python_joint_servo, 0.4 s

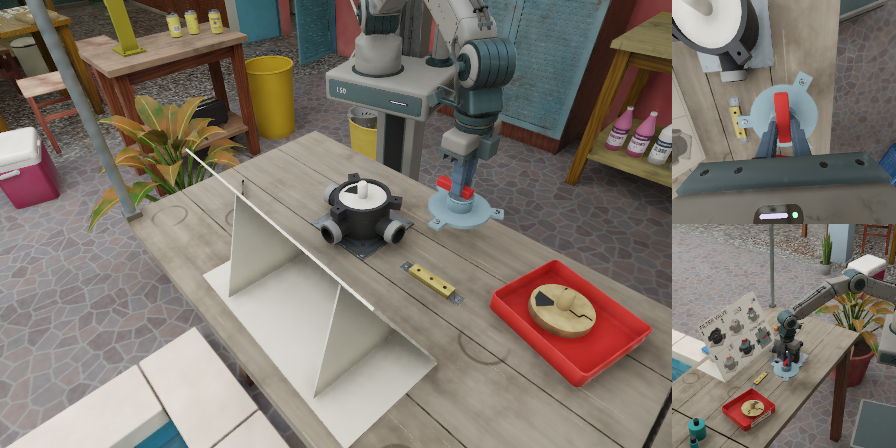R joints -38 57 9 57 -8 67 150, 558 454 141, 0 0 -100, -97 24 0, 18. Torso joints 592. Camera 1201 613 581, -63 -44 -65, -55 83 -3
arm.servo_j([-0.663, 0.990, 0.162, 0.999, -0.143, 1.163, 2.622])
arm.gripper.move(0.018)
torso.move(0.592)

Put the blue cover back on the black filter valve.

arm.servo_j([-0.549, 0.820, 0.195, 1.062, -0.146, 1.276, 2.539])
arm.gripper.move(0.000)
